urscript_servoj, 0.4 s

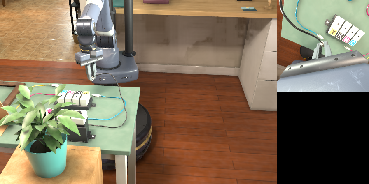R joints 14 32 65 3 81 -42, 558 -110 110, 5 4 -100, 47 -88 -1, 12. Torso joints 326. Base. Camera 1804 -137 802, -83 16 -53, 18 98 0
servoj([0.2392, 0.5670, 1.1264, 0.0478, 1.4083, -0.7385])
rq_move(226)
set_torso([0.326])
set_base([0.000, 0.000, 0.0000])

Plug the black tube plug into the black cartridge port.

servoj([0.3494, 0.4680, 1.3076, 0.2089, 1.0458, -0.5824])
rq_move(255)
